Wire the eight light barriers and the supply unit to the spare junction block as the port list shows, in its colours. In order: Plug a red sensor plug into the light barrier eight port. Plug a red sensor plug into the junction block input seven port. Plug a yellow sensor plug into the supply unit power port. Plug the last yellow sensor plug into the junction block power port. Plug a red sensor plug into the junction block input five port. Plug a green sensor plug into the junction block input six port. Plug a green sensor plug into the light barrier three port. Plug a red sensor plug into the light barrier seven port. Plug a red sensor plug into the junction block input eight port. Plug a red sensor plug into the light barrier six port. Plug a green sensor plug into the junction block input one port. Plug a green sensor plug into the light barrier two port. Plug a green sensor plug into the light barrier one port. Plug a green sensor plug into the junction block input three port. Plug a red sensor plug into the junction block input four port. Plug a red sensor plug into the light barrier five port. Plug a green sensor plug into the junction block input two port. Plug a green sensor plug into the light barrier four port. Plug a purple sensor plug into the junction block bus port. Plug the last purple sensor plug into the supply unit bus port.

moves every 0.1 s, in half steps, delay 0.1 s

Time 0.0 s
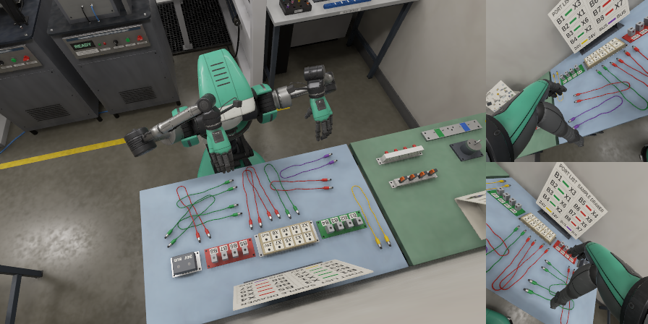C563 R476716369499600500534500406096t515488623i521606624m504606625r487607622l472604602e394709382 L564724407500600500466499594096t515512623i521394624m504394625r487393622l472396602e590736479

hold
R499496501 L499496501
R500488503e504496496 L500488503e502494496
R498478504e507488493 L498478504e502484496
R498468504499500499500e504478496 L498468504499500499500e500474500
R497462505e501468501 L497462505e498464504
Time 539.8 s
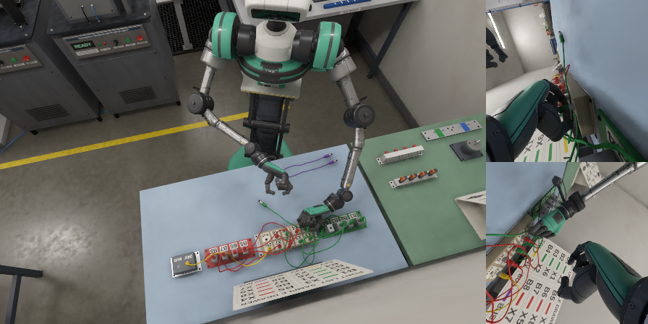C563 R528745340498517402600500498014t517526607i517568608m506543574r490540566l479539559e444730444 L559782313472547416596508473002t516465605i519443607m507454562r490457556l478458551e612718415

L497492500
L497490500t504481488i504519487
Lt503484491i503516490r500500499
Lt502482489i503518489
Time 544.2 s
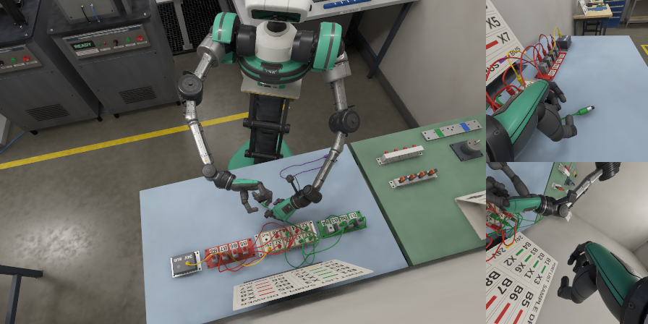C563 R510717317547518414588501548014t517526607i517568608m506543574r490540566l479539559e443685423 L522781340463586534568500573017t517476606i517430608m506457574r490460566l479461559e596721411

hold
L493506507
L482516516500498500500
L472532528500496500500
L466540533500494500500
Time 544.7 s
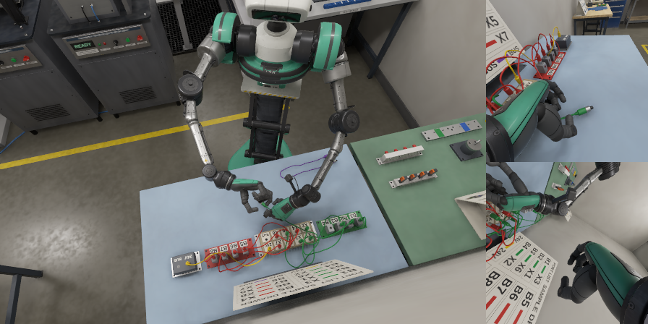C563 R510717316547518414588500548014t517526607i517568608m506543574r490540566l479539559e443685423 L519784342463587534568500574017t517476606i517430608m506457574r490460566l479461559e596723412

L472542528
L483540517500498500500
L495532507
L499522501
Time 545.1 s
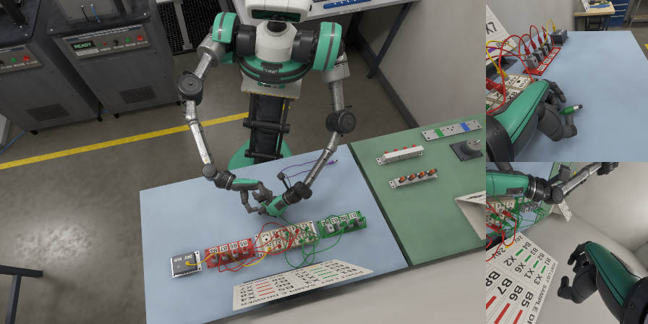C563 R510717317547518414588500548014t517526607i517568608m506543574r490540566l479539559e443685423 L514792346462586533566500575017t517476606i517430608m506457574r490460566l479461559e593727414

L500510500
hold
L501504501t499498500i500502500
Lt500495500i501505500
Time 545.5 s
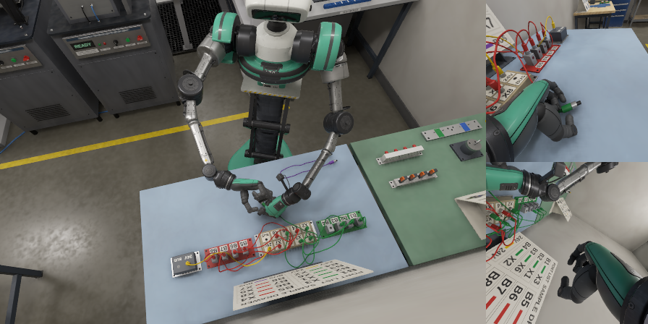C563 R510716317547518414588501548014t517526607i517568608m506543574r490540566l479539559e443685423 L514794346462587533566500575017t518475606i517431607m506457574r490460566l479461559e593727414

hold
Li501504500
Li500504501
Li500504501
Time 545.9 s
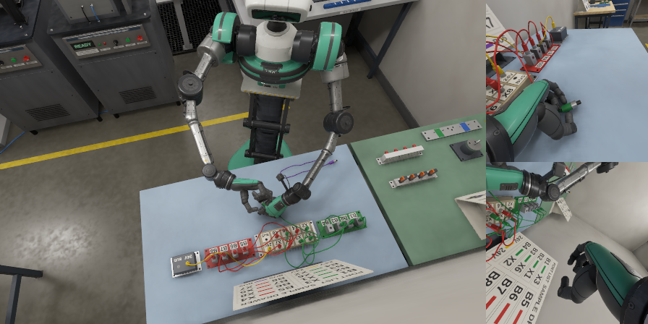C563 R510717317547518414588501548014t517526607i517568608m506543574r490540566l479539559e443685423 L514794346462587533566500575010t518471606i518436607m507457574r490460566l479461559e593727414

Lt499498501i500504501
Lt499497500i500505500
Lt499496500i500505500
Lt500496500i501505500
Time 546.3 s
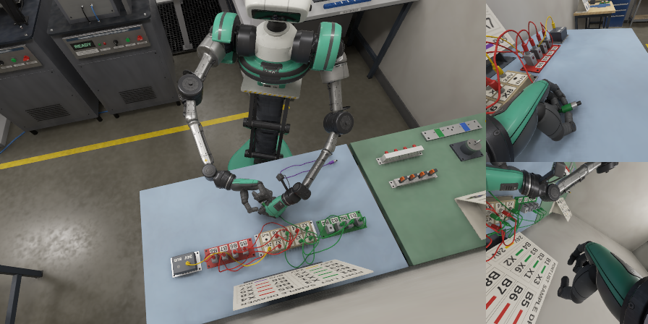C563 R510717317547518414588501548014t517526607i517568608m506543574r490540566l479539559e443685423 L514794346462587533566500575005t518469606i518441608m507457574r490460566l479461559e593727414

Lt500498499i501502499
Lt500493497i501507496m500500498r500500498l500499498
Lt501487494i502512493m500500497r500500497l501500497
Lt501487494i502513493m500500497l501499497
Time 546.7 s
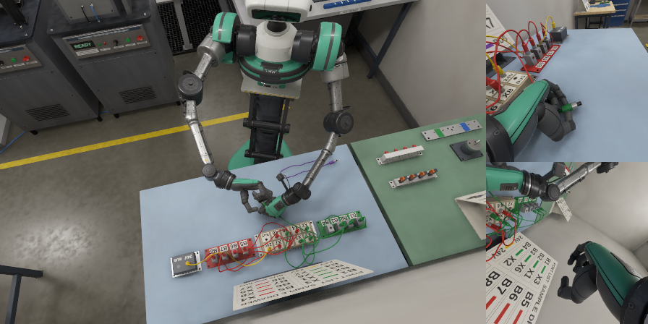C563 R510717317547518414588500548014t517526607i517568608m506543574r490540566l479539559e443685423 L514794346462587533566500575003t518467606i518442607m507457573r490459565l478461558e593727414

Lt501487494m500500497r500500497l501499498
Lm500500497r500500497l501499498
Lm500500497l500500498
Lm500500497r500500497l500500498
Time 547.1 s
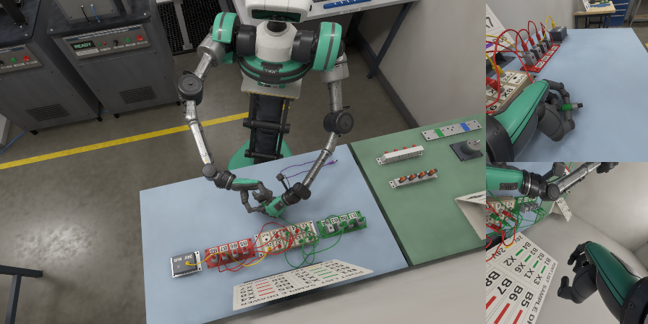C563 R510716317547518414588501548014t517526607i517568608m506543574r490540566l479539559e443685423 L514794346462587533566500575001t518466605i524443608m507457569r490459561l479460555e593727414

hold
Lt501487494i497513493m500500497r500499497l500499498
hold
L500502500
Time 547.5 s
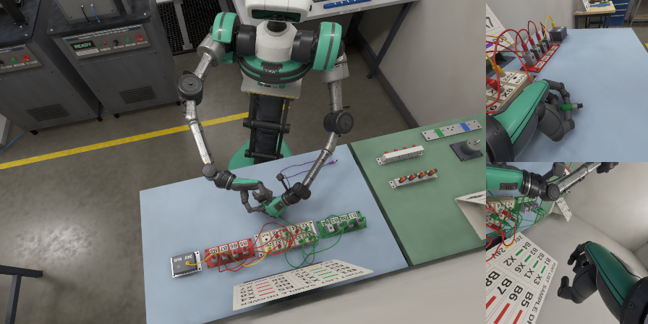C563 R510716317547518414588501548014t517526607i517568608m506543574r490540566l479539559e443685423 L514794346462587533566500575001t518466606i520442608m507457565r490459558l479459553e593727414

L500502500i502514492m500499498r499499499l500499499
L501500499
L500496500
L500484500t502488495i502513493m500499499r500499499l500500499
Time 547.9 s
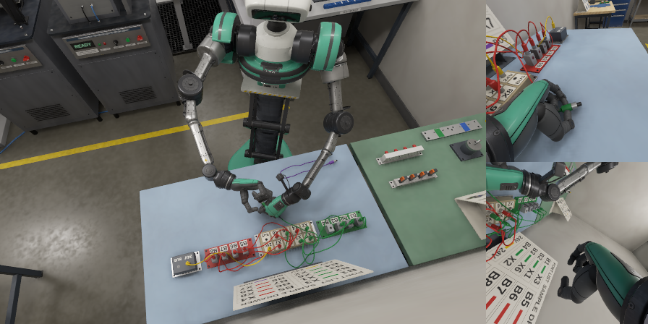C563 R510717317547518414588501548014t517526607i517568608m506543574r490540566l479539559e443685423 L514794346462587533566500575002t517466606i520442608m507456563r490458557l478458551e593727414

L500472500t501492497i500510495
L501458501t501494498i501508496r500499499
L501450501
L500456500e523482493
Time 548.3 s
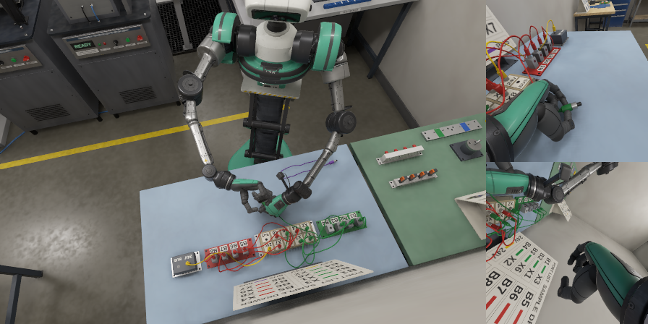C563 R510717317547518414588500548014t517526607i517568608m506543574r490540566l479539559e443685423 L514787346462587533566500575003t517466606i518442609m507455562r490457556l478458551e597725414

L500468500t501492496i502509495e516484494
L500482500t501493497i502508496
hold
hold
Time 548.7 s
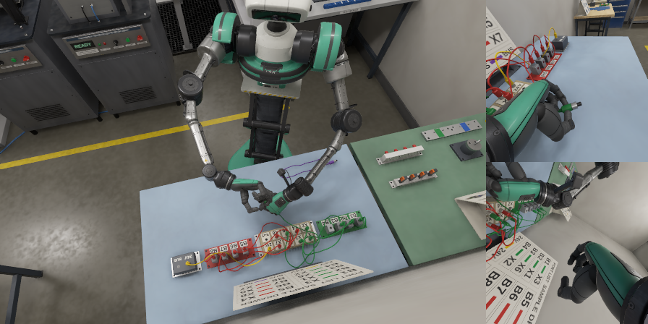C563 R510716316547518414588500548014t517526607i517568608m506543574r490540566l479539559e443685423 L514782346462587533566500575003t517466606i519442609m507455562r490457556l478458551e599723413

hold
L504486499496500496500
L513472496491500490500
L529454490481500479500
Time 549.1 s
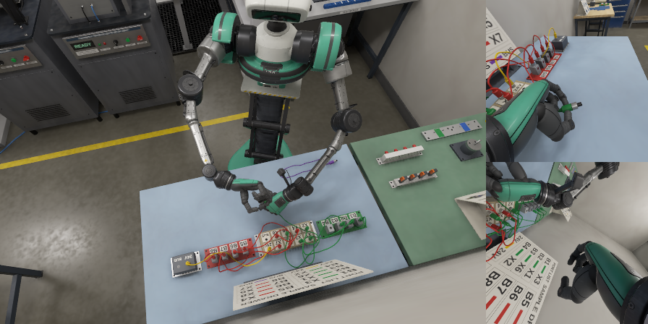C563 R510717316547518414588500548014t517526607i517568608m506543574r490540566l479539559e443685423 L515780346464588531566500575003t517466606i519442609m507455562r490457556l478458551e601721412

L546440486473502470500t501491496i501510495
L568432480465504461500t501490495i501511493
L585434475460504455500t502489495i502512493
L598444469456504454500t502487494i503513492
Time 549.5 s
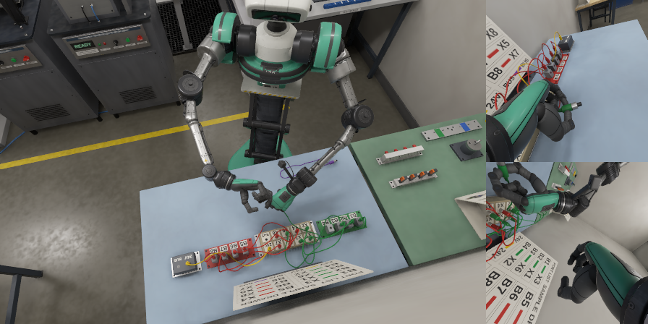C563 R510717317547518414588500548014t517526607i517568608m506543574r490540566l479539559e443685423 L527769342486598512567500574003t517466606i518443609m507455562r490457556l478458551e613712412

L607456466457504452500t502486493i502514491
L611470462457504452500
L613480461457504452500
L613492458456504454500i502514492e540480523
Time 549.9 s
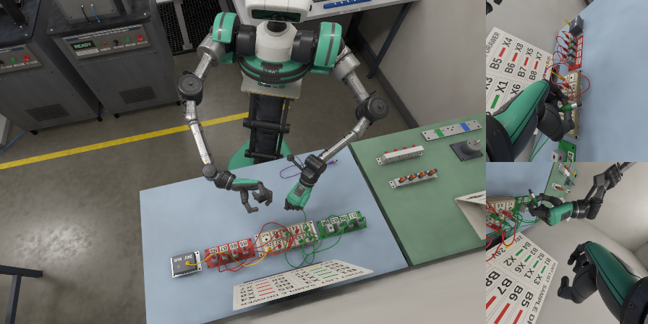C563 R510717317547518414588500548014t517526607i517568608m506543574r490540566l479539559e443685423 L550761334520596481569500573003t517466606i519443608m507455562r490457556l478458551e623706415

L610504458456504454500e534488523
L603518453453504453500e523502523
L596534452454504455500t503488494i501513492
L579542453460504458500t503486493i501514491
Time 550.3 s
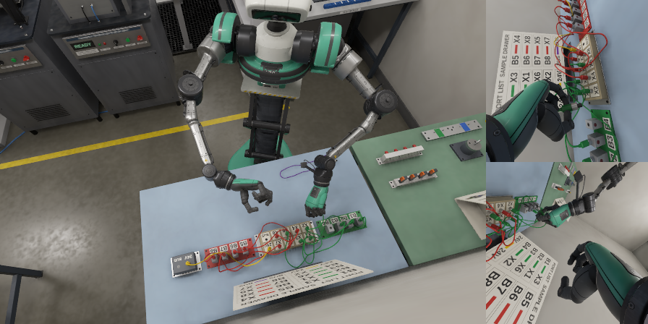C563 R510717317547518414588500548014t517526607i517568608m506543574r490540566l479539559e443685423 L574762323547574452571501571002t517466606i521443609m507455562r490457556l478458551e628705420

L560548459465504464500
L537540472475502475500t502486493i503514492
L521530484484502485500
L508514491491502492500
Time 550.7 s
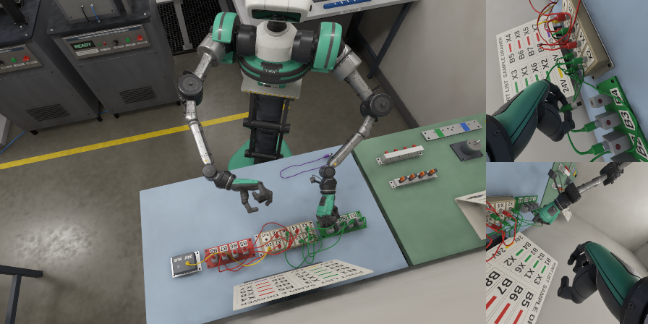C563 R510717316547518414588500548014t517526607i517568608m506543574r490540566l479539559e443685423 L586769315560550438572500569003t518466606i518443608m507455562r490457556l478458551e625711421

L503506497t501490495i502510494
Lt501494497i501507496
hold
hold
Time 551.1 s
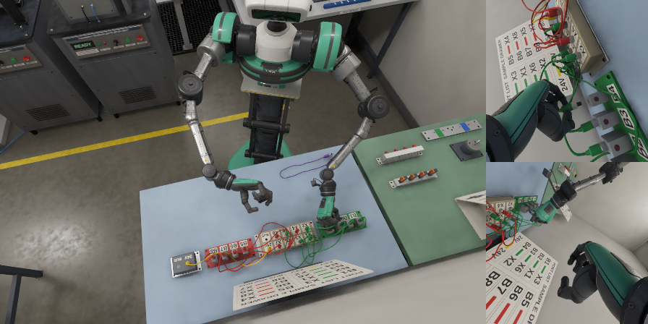C563 R510717317547518414588501548014t517526607i517568608m506543574r490540566l479539559e443685423 L587770314561547436573500569003t518466606i518442609m507455562r490457556l478458551e625712421

hold
hold
L501500501
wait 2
L500500500
hold
L501504499499498501500
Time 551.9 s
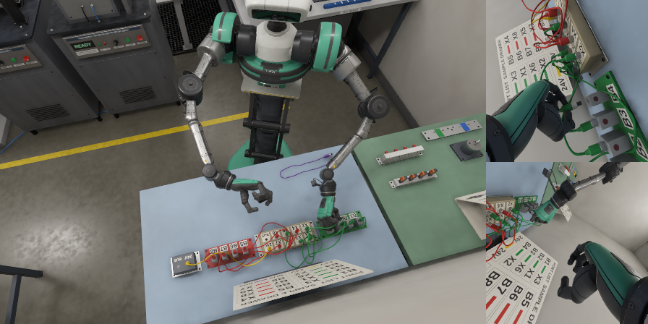C563 R510717317547518414588500548014t517526607i517568608m506543574r490540566l479539559e443685423 L587770314561547436573500569003t518466606i518442609m507455562r490457556l478458551e625712421

L504510499496498504500
L506514500495500507500
L506514500495502507500
L504510499494500505500
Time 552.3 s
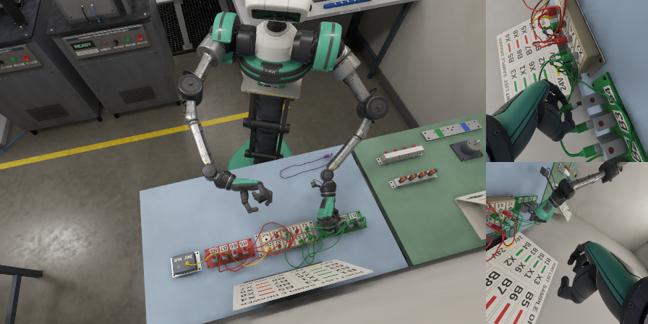C563 R510717317547518414588500548014t517526607i517568608m506543574r490540566l479539559e443685423 L588773314559547435572505569003t518466606i518442609m507455562r490457556l478458551e625714422

L501510501
L500508500
L500504500
L499504501
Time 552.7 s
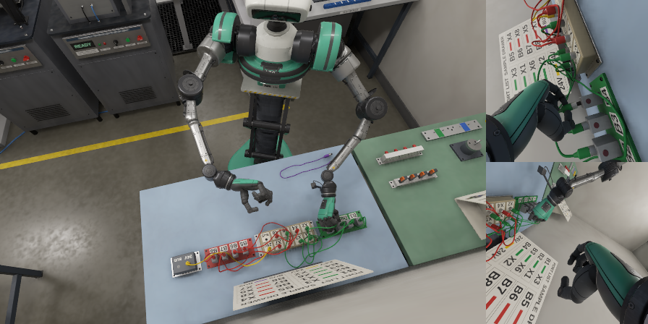C563 R510717317547518414588500548014t517526607i517568608m506543574r490540566l479539559e443685423 L588774314559547434572507569003t518466606i518442609m507455562r490457556l478458551e624715422

L497504505
L497504505
L495504507t500492497i502509495
L497508505t500491496i502511494
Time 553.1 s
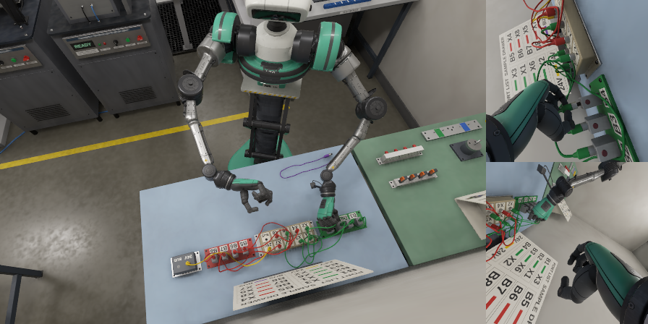C563 R510717317547518414588501548014t517526607i517568608m506543574r490540566l479539559e443685423 L587775315559547434572507569003t518466606i518442609m507455562r490457556l478458551e624716423

L498512504t501489495i503512493
L500512503t502488494i503513492
Lt502487494i502514492
L501508504t503487493
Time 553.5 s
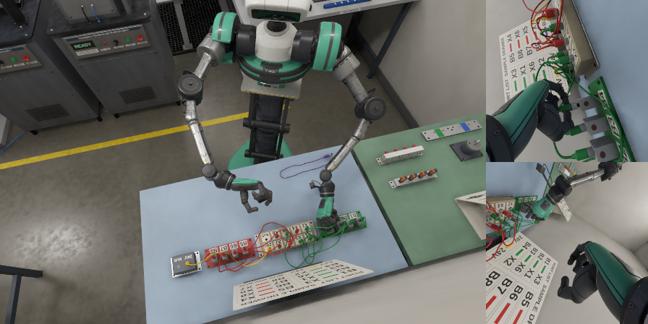C563 R510717317547518414588500548014t517526607i517568608m506543574r490540566l479539559e443685423 L587776315559547434572507569003t516466606i519442608m507455562r490457556l478458551e623716423

Lt503487493
Li503514492
L501508501t504481489i504519487
L503516503t504479487i505521485
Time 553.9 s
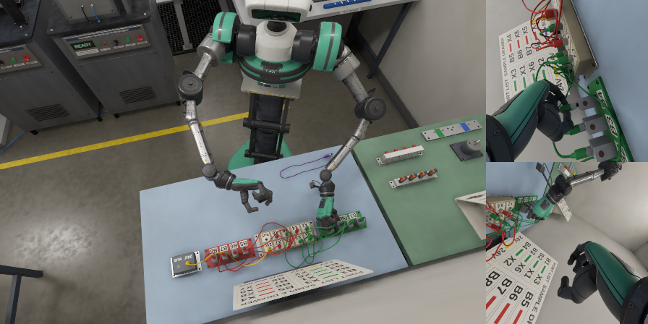C563 R510716317547518414588500548014t517526607i517568608m506543574r490540566l479539559e443685423 L587776315559547434572507569002t516465606i518442608m507455562r490457556l478458551e624716423

L503526503
L504536504
L504536504i505522486
hold
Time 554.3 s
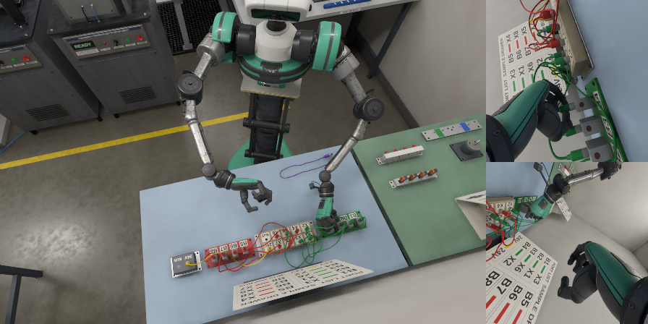C563 R510716317547517414588501548014t517526607i517568608m506543574r490540566l479539559e443685423 L587778315559546433572508569001t514465605i518442608m507455562r490457556l478458551e622718423

L503520506
L503508503
L503502503
L501496501
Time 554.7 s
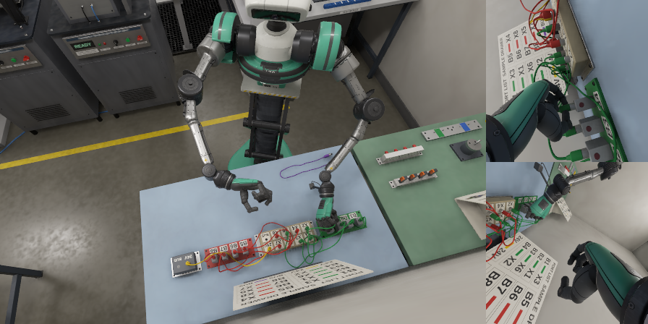C563 R510717317547518414588500548014t517526607i517568608m506543574r490540566l479539559e443685423 L587778315558547434572507569001t514465605i518442608m507455562r490457556l478458551e623717423

L501496501
L501496501
hold
hold
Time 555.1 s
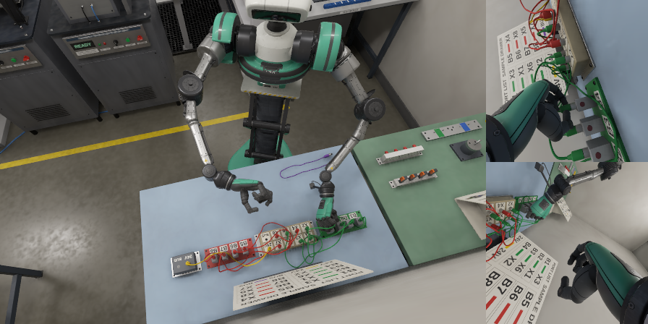C563 R510717316547518414588500548014t517526607i517568608m506543574r490540566l479539559e443685423 L587777315559547434572507569002t516465605i518442608m507455562r490457556l478458551e623717423

L501498501503500497500t504481489i504519487m500500501r500500501l500500501
L501498501506500495500t503491496i502509493m500501505r500502503l500500503
L501500501506500492500t502504500i500495499m500502510r500503506l500501505
L501500501505500493500t501508502i498491500m500500508r500502508l501502504e499490490
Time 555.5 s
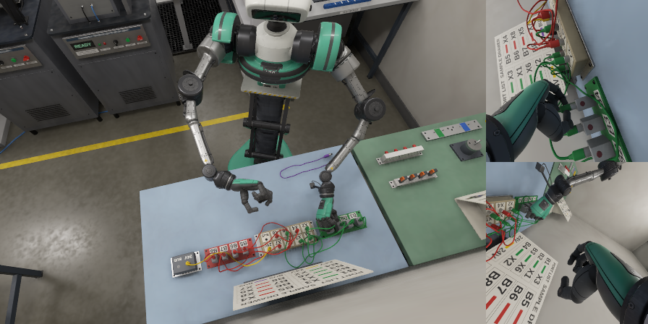C563 R510717316547518414588500548014t517526607i517568608m506543574r490540566l479539559e443685423 L587777315560547435572503569003t516466606i518441608m507456568r490459559l478459553e623716422

L500500500504500496500t501509502i499490500r500501507l501501503
L500494500t500507501m500500503r500500505l500500502
L500486500t500502500i500498500r500500504l500500502
L500474500t500500499r500499503
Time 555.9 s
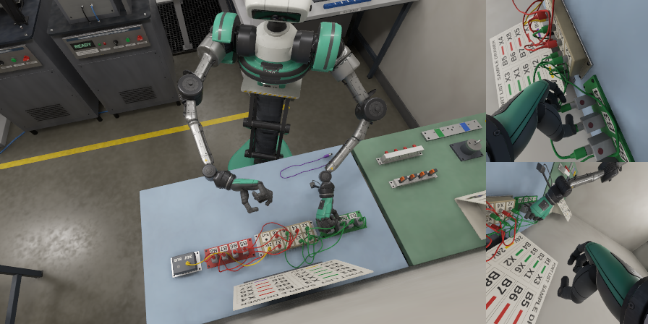C563 R510717317547518414588500548014t517526607i517568608m506543574r490540566l479539559e443685423 L587776315561547436572500569016t517475607i517431608m507456574r490460566l478460557e623715421

L494456505503500503500i500501500l500500501
L488438513507500507500l500500501
L473426527512500513500
L458420543516500515500r500500499
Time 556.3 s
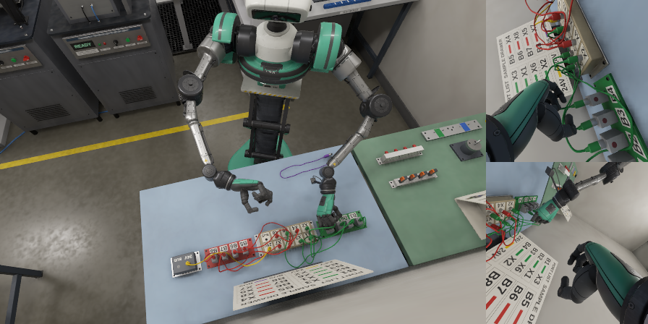C563 R510717316547518414588500548014t517526607i517568608m506543574r490540566l479539559e443685423 L584765318558553438572501569015t517474606i517432608m507456574r490459568l478460558e628709422

L444434558519500518500r500500498l501501501
L438448563519498518500
L449470554515498514500
L464484538511500509500
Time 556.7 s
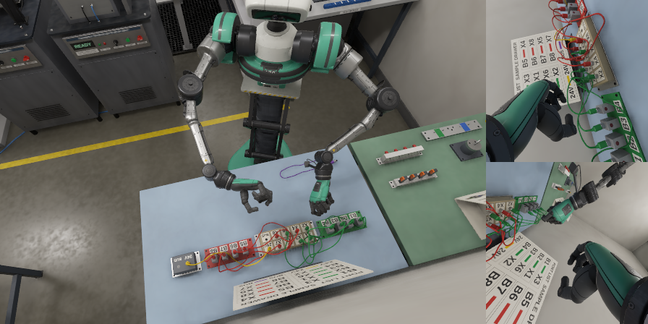C563 R510716317547518414588500548014t517526607i517568608m506543574r490540566l479539559e443685423 L573755330552566445572501569015t517474606i517432608m507456574r490459566l479461559e631704423

L483494517
L494496505
hold
hold
hold
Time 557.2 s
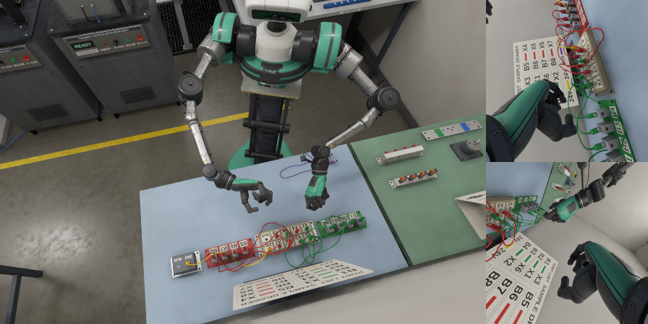C563 R510717317547518414588500548014t517526607i517568608m506543574r490540566l479539559e443685423 L571754332550568447572500569015t517474606i517432608m507456574r490459566l479461559e631704423

B505498500
B513496500
B522493501
B528491501
B532490501
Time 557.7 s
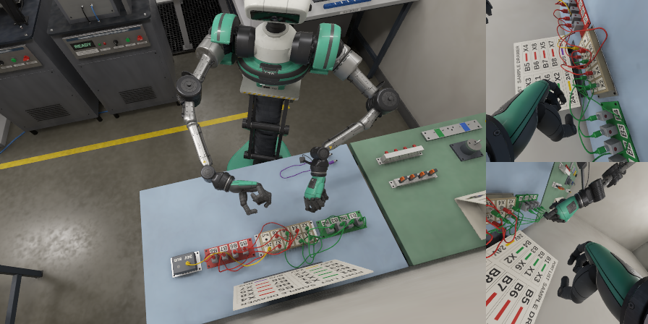C563 R508716312547517414588501548014t517526607i517568608m506543574r490540566l479539559e439685416 L568754327550568447572501569015t517474606i517432608m507456574r490459566l479461559e628704416

B532490500
B528491500
B521493500
B511496501
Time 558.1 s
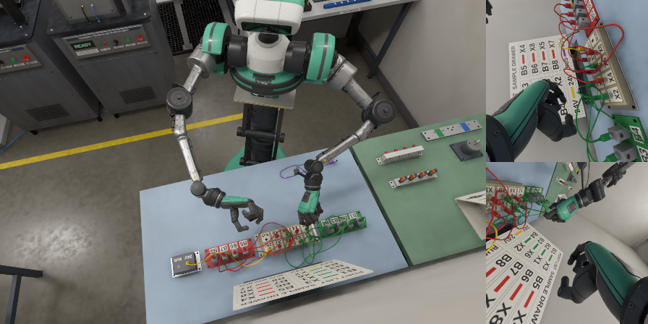C563 R501717299547518414588500548014t517526607i517568608m506543574r490540566l479539559e434685405 L561755315551568447572500569015t517474606i517432608m507456574r490459566l479461559e622704405

hold
hold
hold
hold
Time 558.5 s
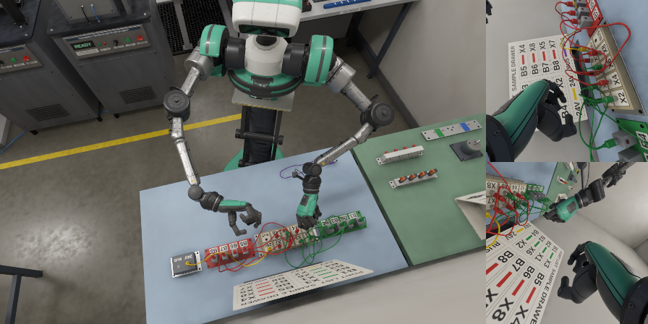C563 R501716298548518414588501548014t517526607i517568608m506543574r490540566l479539559e433685404 L561754314551568447572500569015t517474606i517432608m507456574r490459566l479461559e621704405

hold
L501500507503502503500
L506496524507506505500t500503500i500497500
L514492549512510511500t499508501i499492500
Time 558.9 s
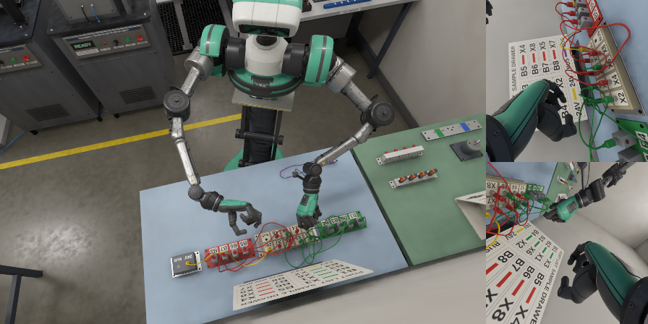C563 R500717297547518414588500548014t517526607i517568608m506543574r490540566l479539559e433685404 L561754315549569447573500569015t517474606i517432608m507456574r490459566l479461559e623703406

L519490566519514515500t498512505i498487505
L524492583526520520500t497513510i498487510
L525494593530526521500t498509508
R500500500 L526498598534530520500i500496504
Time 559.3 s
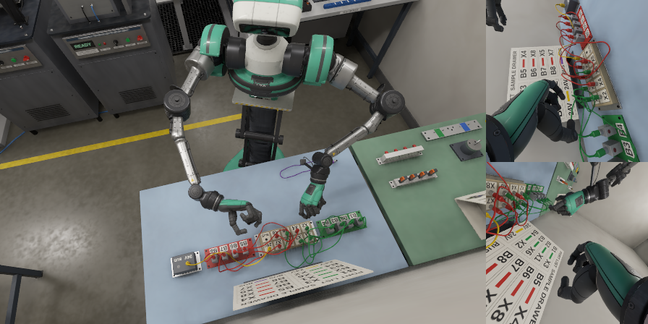C563 R501717298548518414588500548014t517526607i517568608m506543574r490540566l479539559e433685404 L564753330535581453581500559036t515488614i515417616m507456574r490459566l479461559e634693418

L527500599534534517500t499503502
L526500598534536517500t500502501
L526502595535538515500t501501501
L526506595538542512500
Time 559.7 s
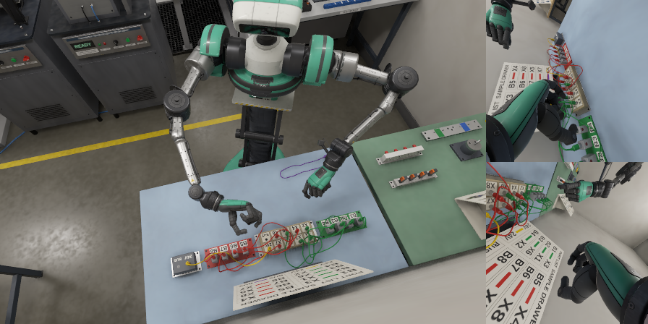C563 R501717298548518414588500548014t517526607i517568608m506543574r490540566l479539559e433685404 L568754351514594468593499538041t514492617i515415618m507456574r490459566l479461559e640680432

L524510596538546509500
L523514598541550507500
L523516598541554504500
L520520597541560501500
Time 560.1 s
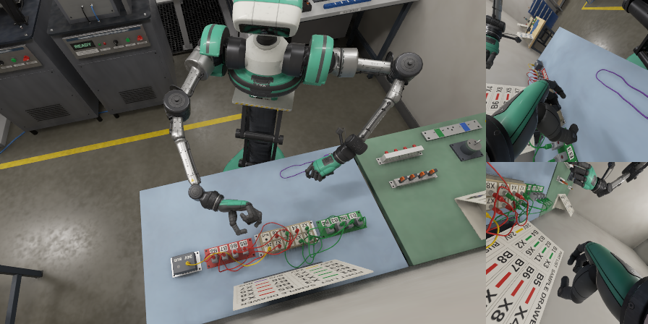C563 R501717298548518414588500548014t517526607i517568608m506543574r490540566l479539559e433685404 L573756372502600490600498505041t515492617i515415618m507456574r490459566l479461559e641676437

L522524596541562495500
L523532595539566489500
L523540592538568485500
L522550585535572479500
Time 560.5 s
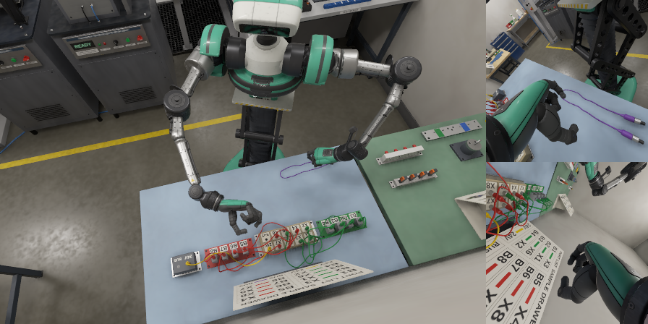C563 R501717298547518414588501548014t517526607i517568608m506543574r490540566l479539559e433685404 L578762392508599515592499461041t515492617i515415618m507456574r490459566l479461559e640682431

L521558578532576476500
L518562565528572475500e467570439
L513560547521564476500
L510548529514548480500
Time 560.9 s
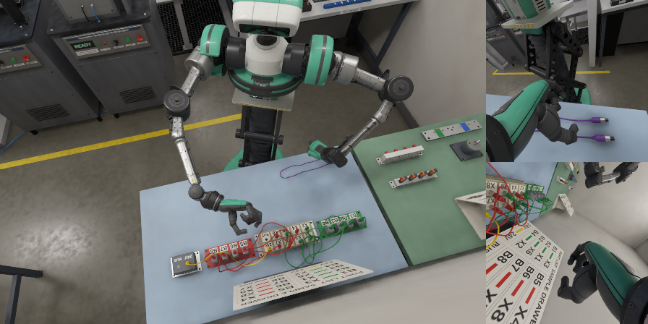C563 R501717298547518414588501548014t517526607i517568608m506543574r490540566l479539559e433685404 L583773408533591525561500421041t515492617i515415618m507456574r490459566l479461559e634695420

L506534519509534486500
L504518507505518493500
hold
hold
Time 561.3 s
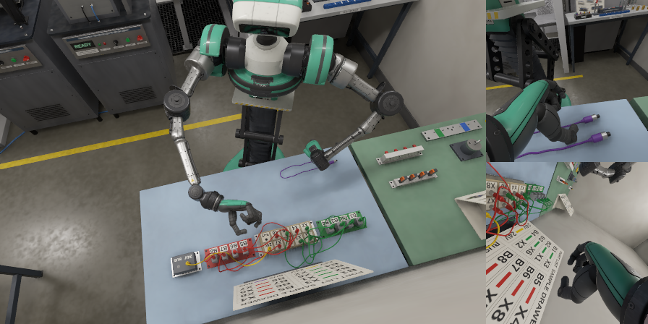C563 R501717298547518414588500548014t517526607i517568608m506543574r490540566l479539559e433685404 L584779410545587522543500410041t515492617i515415618m507456574r490459566l479461559e631700416

hold
L509508508500502500500
L522516513
L536528519500504500500
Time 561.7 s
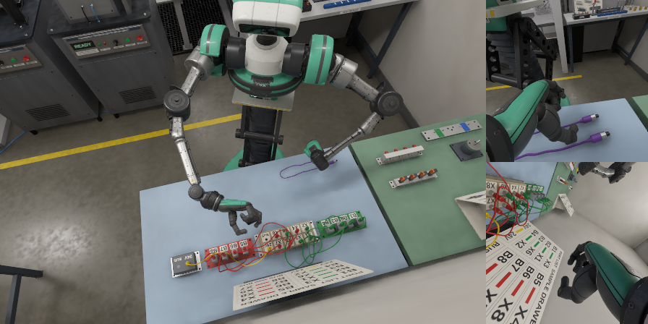C563 R501717298547518414588500548014t517526607i517568608m506543574r490540566l479539559e433685404 L587781412545586522543500410041t515492617i515415618m507456574r490459566l479461559e631700417

L541536522500506500500
L533540519
L521536511
L510530499500502500500
